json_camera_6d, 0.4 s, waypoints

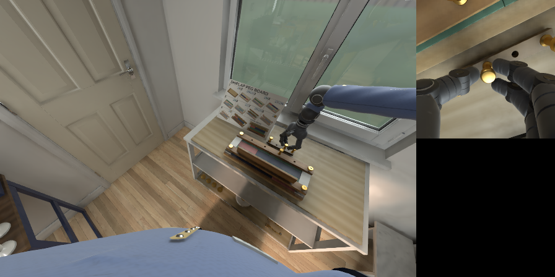R 504 42 884, 0 65 76, -39 -70 60, 16, tips 0 -20 176, 15 18 178, -15 20 178. Base. Camera 1514, -1 -65 -76
{"arm": {"position": [0.504, 0.042, 0.884], "rotation": [-0.921, 0.301, -0.249, -0.391, -0.701, 0.597], "gripper": 0.016, "thumb": [0.000, -0.020, 0.176], "index": [0.015, 0.018, 0.178], "middle": [-0.015, 0.020, 0.178]}, "base": [0.000, 0.000, 0.000]}

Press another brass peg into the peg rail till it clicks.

{"arm": {"position": [0.504, 0.042, 0.884], "rotation": [-0.921, 0.301, -0.249, -0.390, -0.702, 0.596], "gripper": 0.011, "thumb": [0.000, -0.019, 0.177], "index": [0.015, 0.017, 0.177], "middle": [-0.015, 0.014, 0.178]}, "base": [0.000, 0.000, 0.000]}
